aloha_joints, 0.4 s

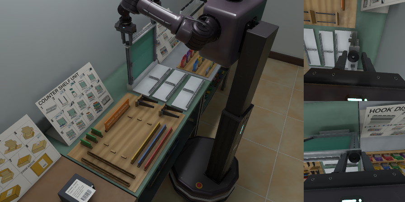R joints 105 7 -127 46 -74 35 116, 649 -149 366, 0 1 -100, 23 -97 -1, 37. L joints 113 21 -125 76 -69 27 -116, 583 165 365, 0 0 -100, 98 20 0, 37. Torso joints 889. Base. Camera -410 1045 1137, 49 -54 -69, -74 -67 0
[1.973, 0.366, -2.190, 1.321, -1.206, 0.473, -2.016, 0.34, 1.835, 0.119, -2.211, 0.804, -1.292, 0.606, 2.027, 0.33, 0.889, 0.000, 0.000, 0.000]

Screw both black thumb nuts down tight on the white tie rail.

[1.918, 0.393, -2.086, 1.298, -1.292, 0.403, -1.128, 0.34, 1.894, 0.107, -2.343, 0.880, -1.172, 0.703, 1.202, 0.33, 0.888, 0.000, 0.000, 0.000]
